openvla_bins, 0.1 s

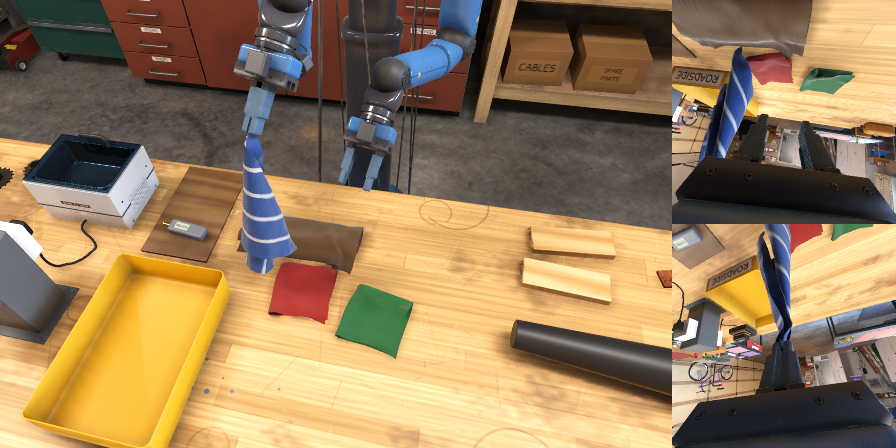R -139 -163 797, -29 94 17, 90 33 -29, 2. L 40 -87 981, -31 95 6, 91 32 -26, 43. Camera 1799, -4 -62 -78

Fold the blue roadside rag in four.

130 130 126 127 132 135 0 125 127 127 125 131 134 117
